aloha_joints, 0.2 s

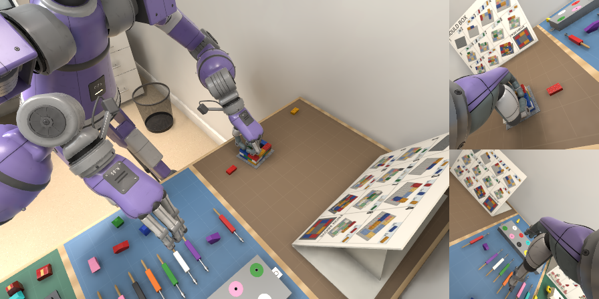R joints 69 62 -34 143 -129 97 -119, 418 -206 225, 0 0 -100, 100 0 0, 96, tips 15 -12 123, 21 106 124, 4 106 125, -13 107 122. L joints 31 44 -32 130 15 -72 41, 411 162 26, 2 -1 -100, -99 17 -2, 0, tips 18 -39 102, 19 -57 103, 7 -44 69, -10 -40 61. Torso joints 404. Base. Camera 658 -331 655, -37 55 -75, 85 52 -4
[0.535, 0.776, -0.556, 2.263, 0.262, -1.249, 0.713, 0.00, 0.018, -0.039, 0.102, 0.019, -0.057, 0.103, 0.007, -0.044, 0.069, -0.010, -0.040, 0.061, 1.208, 1.084, -0.591, 2.502, -2.255, 1.685, -2.086, 1.00, 0.015, -0.012, 0.123, 0.021, 0.106, 0.124, 0.004, 0.106, 0.125, -0.013, 0.107, 0.122, 0.404, 0.000, 0.000, 0.000]

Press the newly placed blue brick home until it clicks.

[0.543, 0.771, -0.563, 2.256, 0.271, -1.265, 0.705, 0.00, 0.018, -0.039, 0.104, 0.019, -0.056, 0.105, 0.007, -0.044, 0.066, -0.010, -0.040, 0.059, 1.211, 1.082, -0.591, 2.502, -2.253, 1.688, -2.086, 1.00, 0.015, -0.012, 0.123, 0.021, 0.106, 0.124, 0.004, 0.106, 0.125, -0.013, 0.107, 0.122, 0.404, 0.000, 0.000, 0.000]
